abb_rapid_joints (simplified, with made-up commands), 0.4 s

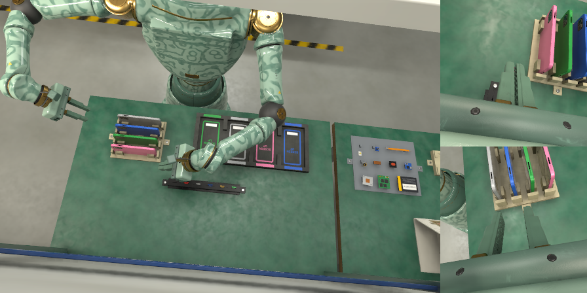R joints 68 81 -58 102 -80 93 -105, 439 -330 147, -3 71 -71, 100 4 0, 28. L joints 76 17 -56 77 -115 83 -65, 588 -33 140, 3 -73 -68, -100 -4 0, 1. Torso joints 249. Base. Camera 862 115 1131, -35 3 -94, -12 99 8
T_ROB_R: MoveAbsJ [67.9,80.6,-57.7,101.6,-79.6,93.1,-105.3], v10, fine, tool0;
T_ROB_R: g_MoveTo 27.9;
T_ROB_L: MoveAbsJ [76.3,17.0,-56.1,76.9,-114.8,83.4,-64.8], v10, fine, tool0;
T_ROB_L: g_MoveTo 1.3;
Set_torso [248.8];
Set_base [0.0,0.0,0.0];

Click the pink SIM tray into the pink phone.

T_ROB_R: MoveAbsJ [68.0,80.7,-57.6,101.6,-79.6,93.2,-105.2], v10, fine, tool0;
T_ROB_L: MoveAbsJ [74.5,8.8,-58.7,82.5,-123.7,79.7,-50.2], v300, fine, tool0;
T_ROB_L: g_MoveTo 0.3;
Set_base [0.0,0.1,0.0];
